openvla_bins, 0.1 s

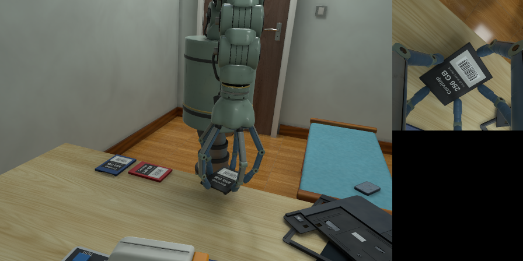R 73 111 719, -4 93 37, 80 25 -54, 73, tips 0 -46 192, 56 -18 191, 24 34 191, -24 33 192, -53 -17 192. Camera 429, 4 -93 -37

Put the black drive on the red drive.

115 124 134 127 149 137 81 128 128 128 128 128 128 128 128 128 128 128 128 128 128 128
